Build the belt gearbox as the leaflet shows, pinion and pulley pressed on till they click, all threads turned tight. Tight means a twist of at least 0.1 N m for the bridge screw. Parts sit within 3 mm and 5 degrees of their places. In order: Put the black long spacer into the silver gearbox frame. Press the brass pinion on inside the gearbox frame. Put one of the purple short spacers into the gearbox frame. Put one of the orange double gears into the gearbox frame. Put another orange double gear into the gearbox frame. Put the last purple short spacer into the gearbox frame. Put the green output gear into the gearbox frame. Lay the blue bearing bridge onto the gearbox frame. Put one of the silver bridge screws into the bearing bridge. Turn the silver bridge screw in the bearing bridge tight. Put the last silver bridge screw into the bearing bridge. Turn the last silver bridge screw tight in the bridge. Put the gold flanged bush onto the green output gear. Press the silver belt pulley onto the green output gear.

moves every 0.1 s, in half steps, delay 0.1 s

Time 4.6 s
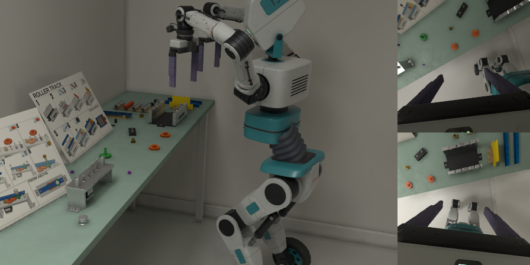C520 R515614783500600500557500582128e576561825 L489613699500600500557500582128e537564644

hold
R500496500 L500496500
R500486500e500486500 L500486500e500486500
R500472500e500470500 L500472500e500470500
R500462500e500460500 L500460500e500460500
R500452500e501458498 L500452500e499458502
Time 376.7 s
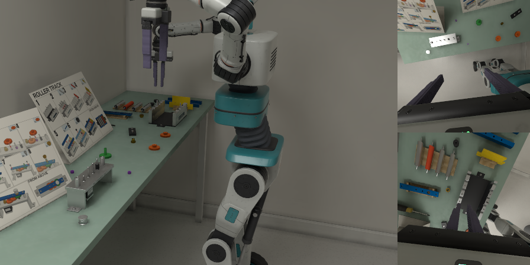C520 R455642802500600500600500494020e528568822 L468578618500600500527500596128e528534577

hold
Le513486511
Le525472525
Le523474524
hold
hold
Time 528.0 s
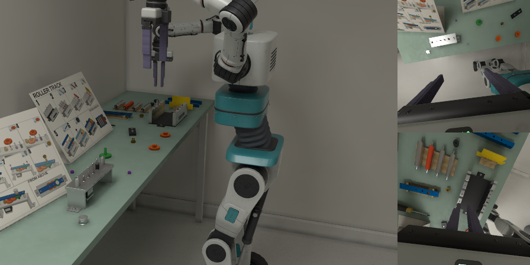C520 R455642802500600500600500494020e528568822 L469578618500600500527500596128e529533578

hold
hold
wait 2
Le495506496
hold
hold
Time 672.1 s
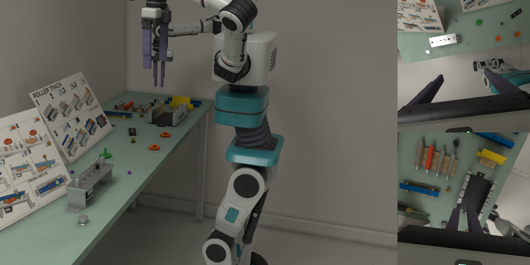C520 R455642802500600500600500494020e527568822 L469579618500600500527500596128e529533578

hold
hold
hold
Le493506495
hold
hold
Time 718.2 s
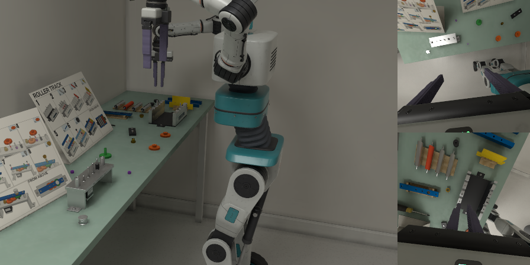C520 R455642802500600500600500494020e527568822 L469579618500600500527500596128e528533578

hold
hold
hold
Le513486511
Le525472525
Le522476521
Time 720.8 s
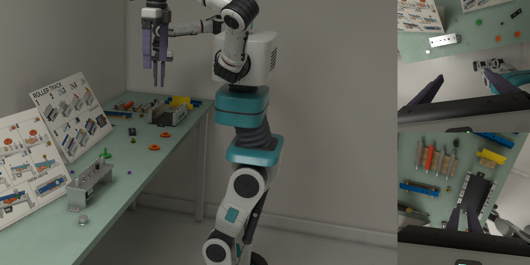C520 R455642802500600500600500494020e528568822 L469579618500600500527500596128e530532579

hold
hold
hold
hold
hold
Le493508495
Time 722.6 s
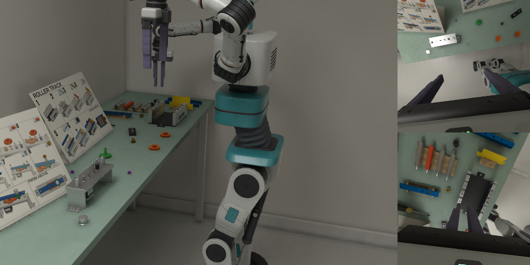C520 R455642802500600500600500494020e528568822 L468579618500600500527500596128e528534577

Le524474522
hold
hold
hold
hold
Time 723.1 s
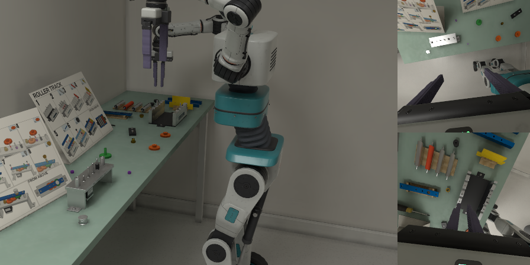C520 R455642802500600500600500494020e528568822 L468579617500600500527500596128e532529581

hold
Le494508493
hold
hold
hold
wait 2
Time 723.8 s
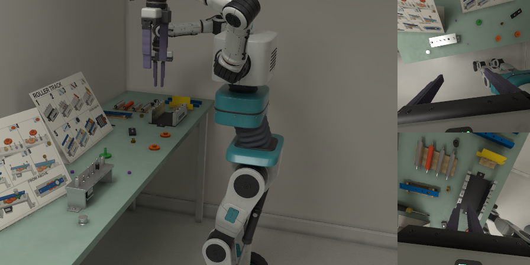C520 R455642802500600500600500494020e527568822 L469579618500600500527500596128e531530580

Le494506493
hold
hold
hold
hold
Le495506496
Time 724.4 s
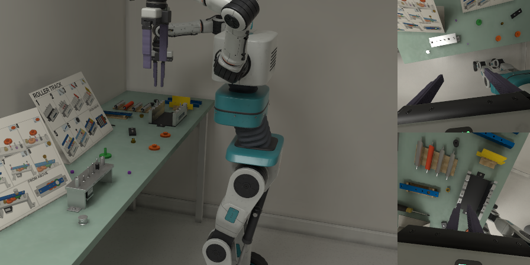C520 R455642802500600500600500494020e527568822 L469579618500600500527500596128e530531580

hold
Le494506493
hold
hold
hold
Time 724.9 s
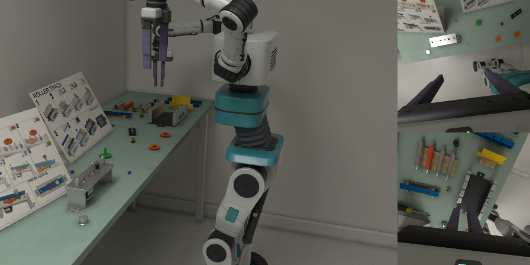C520 R455642802500600500600500494020e527568822 L468579617500600500527500596128e529532578

hold
hold
hold
Le493508495
hold
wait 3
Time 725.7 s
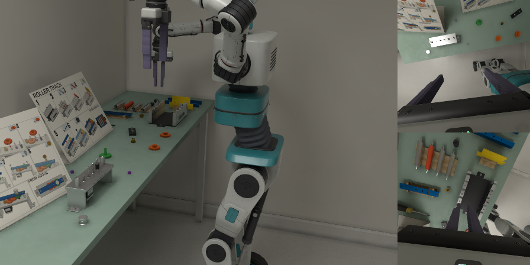C520 R455642802500600500600500494020e527568822 L469579618500600500527500596128e528534578

hold
hold
Le493506495
hold
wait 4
Le514484514
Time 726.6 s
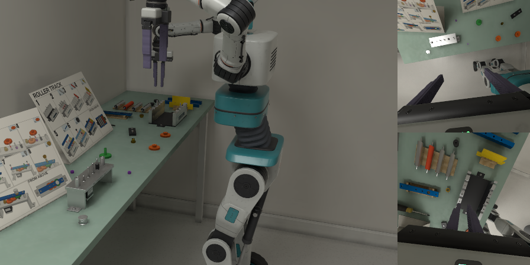C520 R455642802500600500600500494020e527568822 L468579618500600500527500596128e528534577

Le527470525
Le525472525
hold
hold
hold
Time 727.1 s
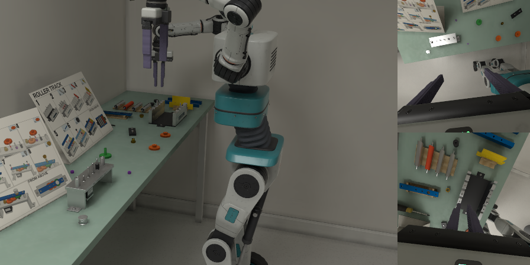C520 R455642802500600500600500494020e528568822 L469578618500600500527500596128e532529582

hold
Le496504494
hold
hold
hold
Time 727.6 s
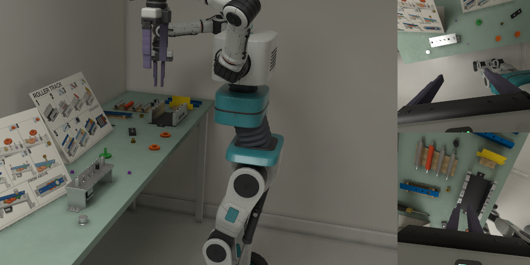C520 R455642802500600500600500494020e527568822 L468579618500600500527500596128e531530581

hold
Le495506496
hold
Le492508493
hold
hold
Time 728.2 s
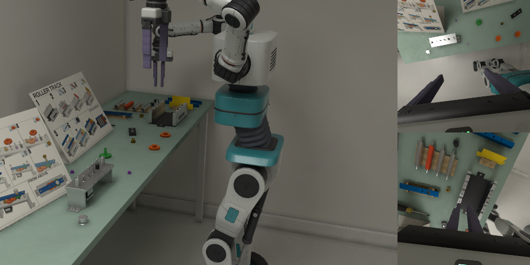C520 R455642802500600500600500494020e527568822 L469578618500600500527500596128e530531580

hold
hold
hold
Le495506496
hold
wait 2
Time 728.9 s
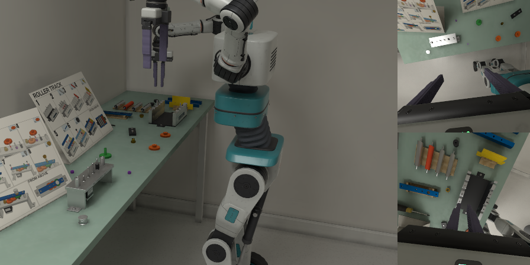C520 R455643802500600500600500494020e528568822 L468579618500600500527500596128e530532579

Le495506496
hold
hold
Le495504496
hold
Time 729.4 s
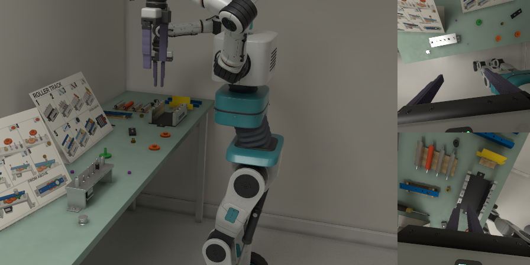C520 R455642802500600500600500494020e528568822 L468579617500600500527500596128e529533578

hold
hold
hold
Le495506496
hold
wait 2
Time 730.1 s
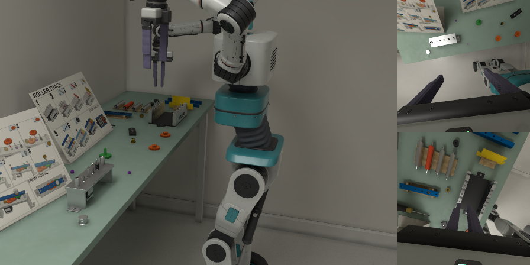C520 R455643802500600500600500494020e528568822 L468579618500600500527500596128e528534577

hold
Le506492507
Le517478517
Le525470525
Le520478521
hold
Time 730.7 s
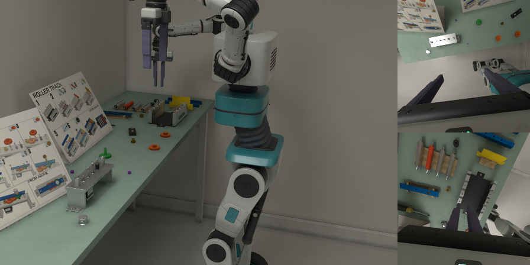C520 R455642802500600500600500494020e527568822 L468579618500600500527500596128e531530580

hold
hold
hold
Le496506494
hold
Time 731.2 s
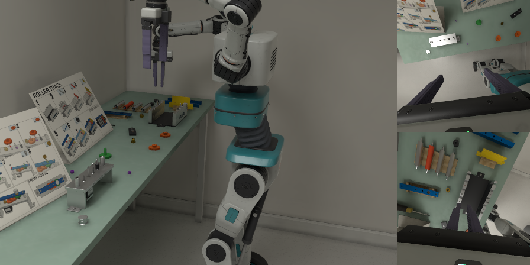C520 R455642802500600500600500494020e527568822 L469578618500600500527500596128e532529582

hold
hold
hold
Le494506493
hold
Le494508493
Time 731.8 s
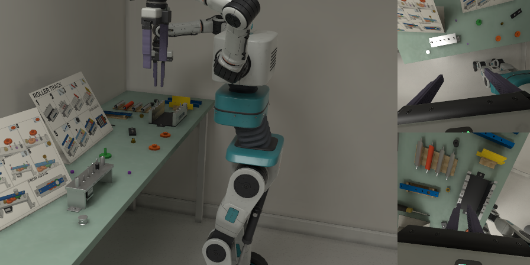C520 R455642802500600500600500494020e528568822 L469578618500600500527500596128e531531580

hold
hold
hold
hold
Le493506495
hold
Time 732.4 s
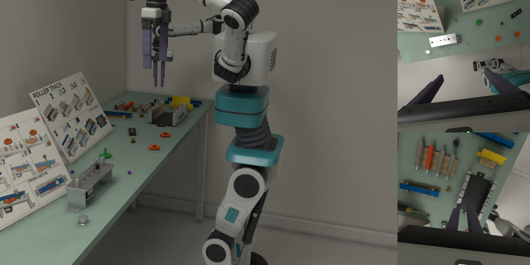C520 R455642802500600500600500494020e528568822 L469579618500600500527500596128e530532579

hold
hold
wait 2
Le494506493
hold
hold
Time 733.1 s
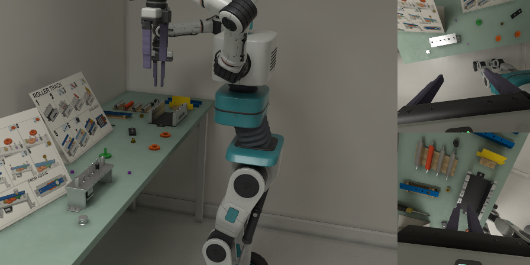C520 R455642802500600500600500494020e527568822 L469579618500600500527500596128e529533578

hold
hold
hold
Le493508495
hold
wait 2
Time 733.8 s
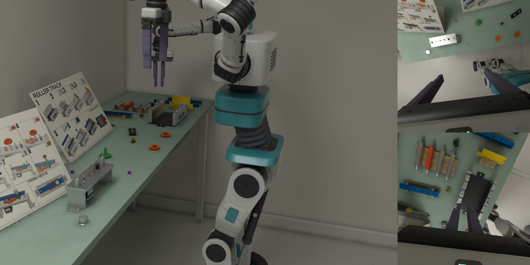C520 R455643802500600500600500494020e528568822 L468579618500600500527500596128e528534577

hold
hold
Le509488510
Le522474521
Le525472525
hold
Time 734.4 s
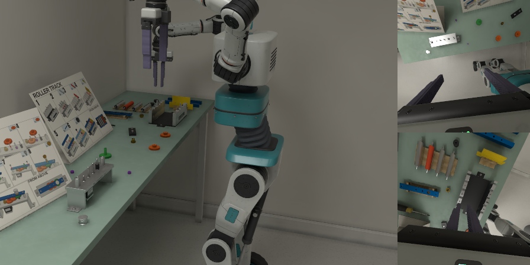C520 R455642802500600500600500494020e527568822 L469579618500600500527500596128e530531580

hold
hold
hold
hold
Le496506494
hold
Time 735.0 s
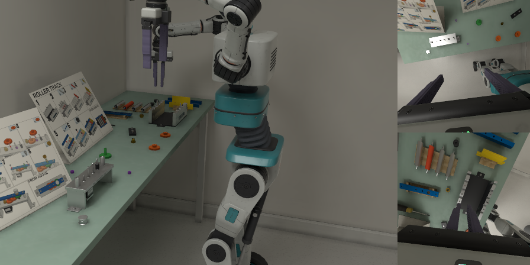C520 R455642802500600500600500494020e528568822 L469579618500600500527500596128e532530581

hold
hold
hold
hold
Le492508493
hold
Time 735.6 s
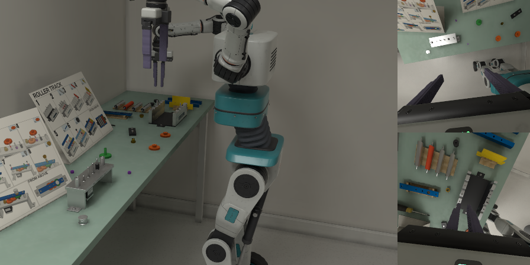C520 R455642802500600500600500494020e528568822 L469579618500600500527500596128e531530581

hold
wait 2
Le495504496
hold
Le493506495
hold
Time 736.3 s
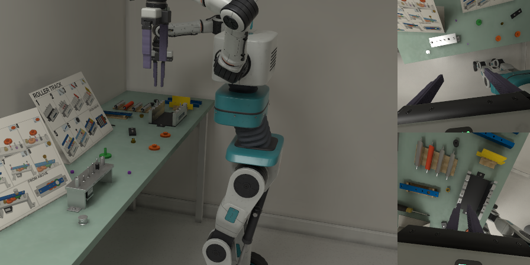C520 R455642802500600500600500494020e527568822 L468579617500600500527500596128e530532579

hold
hold
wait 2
Le493508495
hold
hold
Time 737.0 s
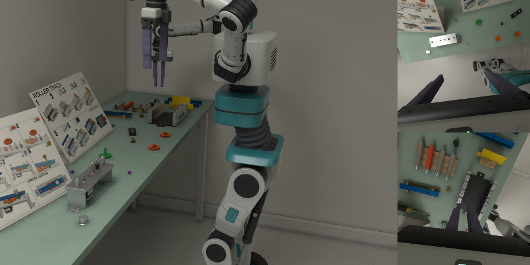C520 R455643802500600500600500494020e528568822 L469579618500600500527500596128e529533578

hold
hold
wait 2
Le493506495
hold
hold
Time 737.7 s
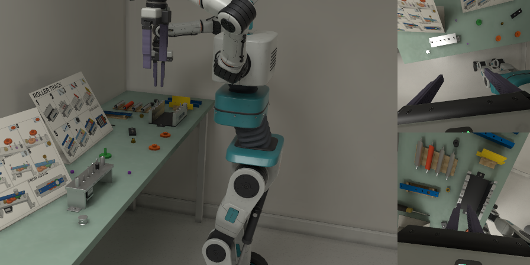C520 R455642802500600500600500494020e528568822 L469578618500600500527500596128e528534577

hold
hold
Le505494504
Le516480515
Le525470525
Le522476521
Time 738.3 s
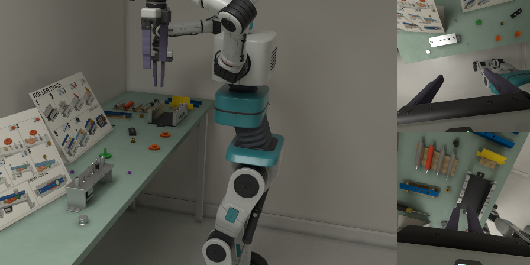C520 R455642802500600500600500494020e527568822 L468579617500600500527500596128e529532579

hold
hold
hold
hold
hold
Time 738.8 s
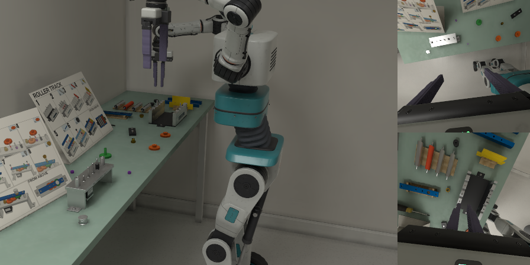C520 R455642802500600500600500494020e527568822 L468579617500600500527500596128e532529581

Le494508493
hold
hold
hold
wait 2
Le494508493
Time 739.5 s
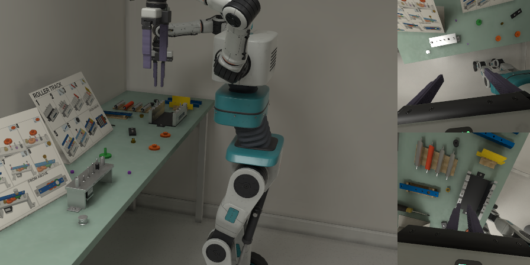C520 R455642802500600500600500494020e528568822 L469579618500600500527500596128e531530580

hold
hold
hold
hold
Le495504496
hold
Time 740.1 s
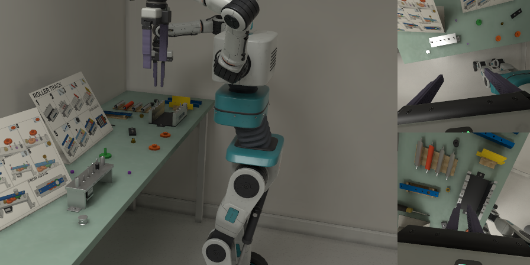C520 R455642802500600500600500494020e528568822 L469579618500600500527500596128e530531580

Le494506493
hold
hold
hold
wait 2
Le493508495
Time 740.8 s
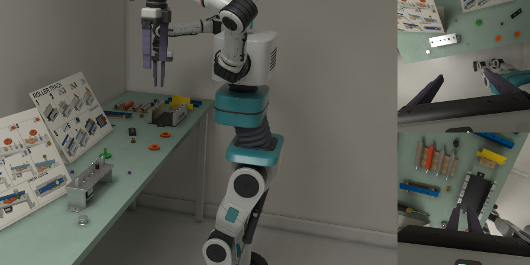C520 R455642802500600500600500494020e527568822 L468579618500600500527500596128e529533578

hold
hold
hold
hold
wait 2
Le493506495
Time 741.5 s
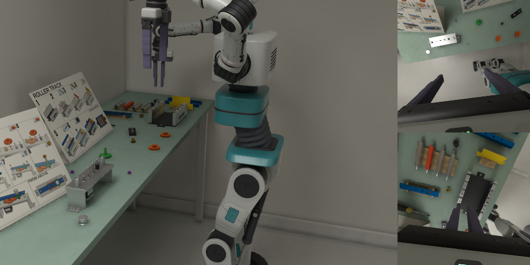C520 R455642802500600500600500494020e528568822 L469579618500600500527500596128e528534578

hold
hold
hold
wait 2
Le514482514
Le527468525
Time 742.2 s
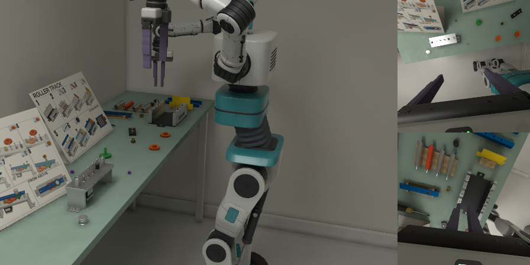C520 R455642802500600500600500494020e527568822 L468579618500600500527500596128e528534577

Le525474525
hold
hold
hold
hold
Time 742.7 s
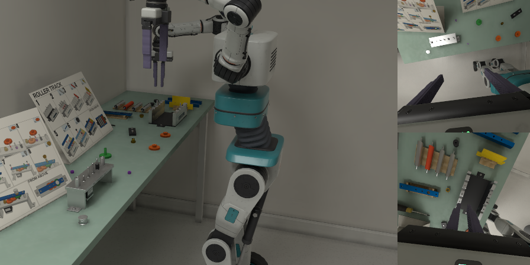C520 R455642802500600500600500494020e528568822 L468579618500600500527500596128e532529582

hold
hold
Le496504494
hold
hold
hold
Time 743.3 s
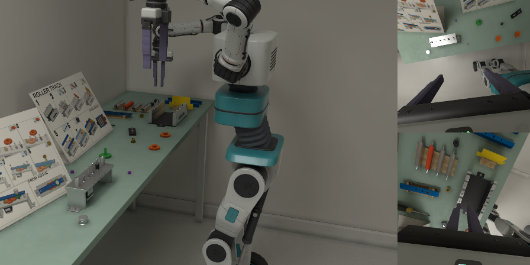C520 R455642802500600500600500494020e527568822 L468579618500600500527500596128e531530581

hold
Le493506495
hold
Le494508493
hold
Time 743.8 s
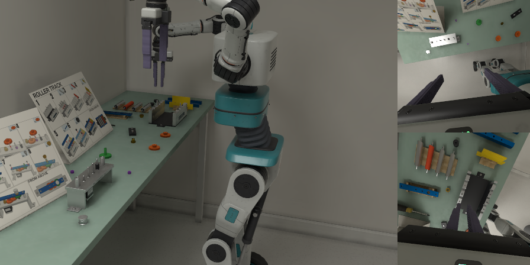C520 R455642802500600500600500494020e527568822 L469579618500600500527500596128e531531580

hold
hold
Le495504496
hold
hold
hold
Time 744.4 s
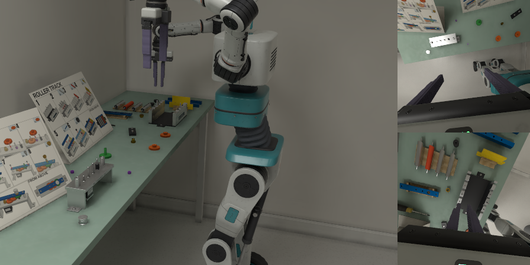C520 R455642802500600500600500494020e527568822 L468579618500600500527500596128e530532579

Le493506495
hold
hold
hold
hold
Le495506496
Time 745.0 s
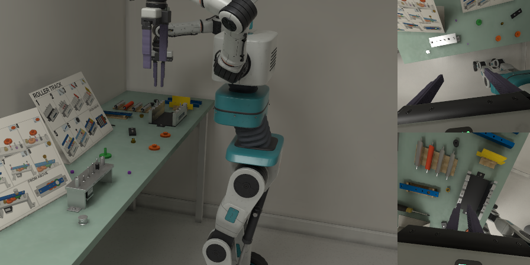C520 R455642802500600500600500494020e527568822 L468579618500600500527500596128e529533578

hold
hold
Le495506496
hold
hold
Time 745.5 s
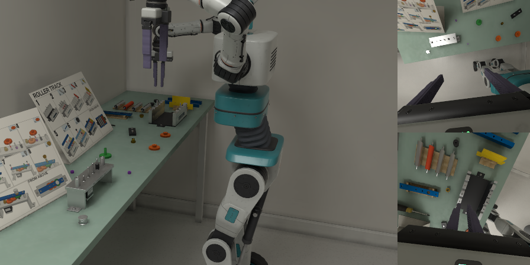C520 R455642802500600500600500494020e527568822 L469578618500600500527500596128e528534577

hold
hold
Le508490507
Le521476519
Le525470525
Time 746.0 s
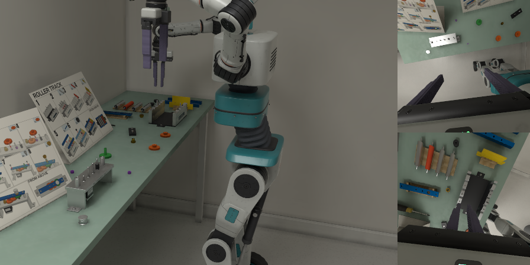C520 R455642802500600500600500494020e528568822 L468579617500600500527500596128e528534578

Le519478518
hold
hold
hold
hold
Le495506496
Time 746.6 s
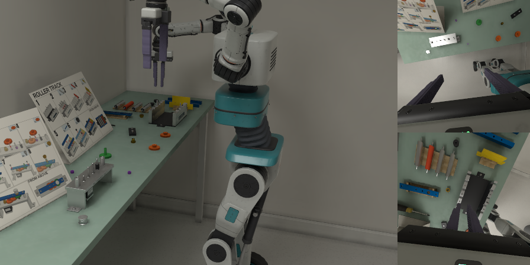C520 R455642802500600500600500494020e527568822 L468579617500600500527500596128e532529581

hold
hold
hold
hold
Le494506493
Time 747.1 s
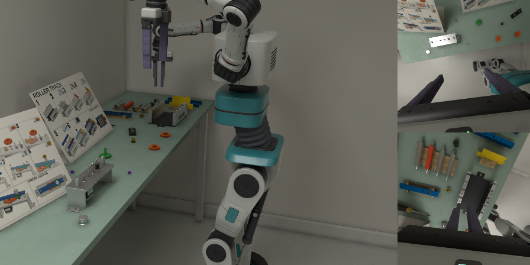C520 R455642802500600500600500494020e527568822 L468579618500600500527500596128e531530581

hold
Le494508493
hold
hold
hold
